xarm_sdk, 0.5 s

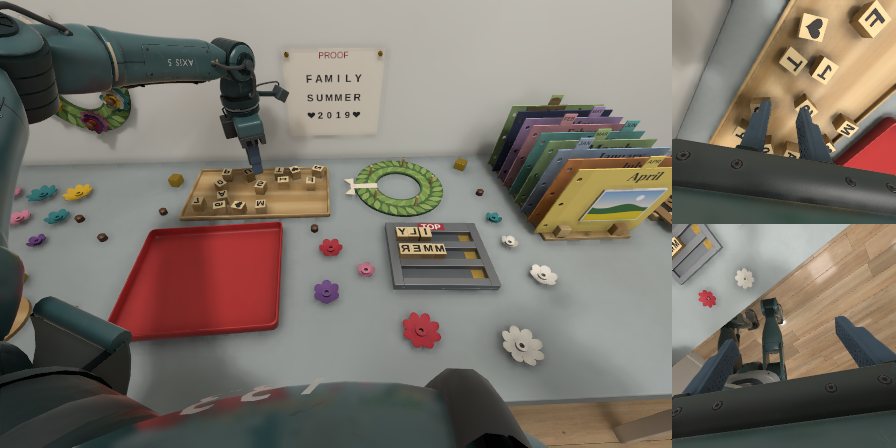R 318 -269 1135, 0 0 -100, 0 -100 0, 110. L 560 395 860, 0 0 -100, -70 -71 0, 30. Base. Head 21 46. Camera 104 29 1238, 65 25 -71, 36 -93 0
right.set_servo_cartesian([318.1, -268.5, 1134.7, -180.0, 0.0, 0.0])
right.set_gripper_position(850)
left.set_servo_cartesian([559.6, 394.6, 859.5, 179.9, -0.1, -44.6])
left.set_gripper_position(232)
base.move(0.0, 0.0, 0.0)
head.move(21.1, 45.6)

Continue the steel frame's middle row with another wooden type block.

right.set_servo_cartesian([318.3, -268.5, 1134.8, -180.0, 0.0, 0.0])
left.set_servo_cartesian([565.5, 426.5, 852.4, 179.8, 0.2, -28.6])
base.move(-0.1, 0.1, 0.0)
head.move(20.9, 45.6)
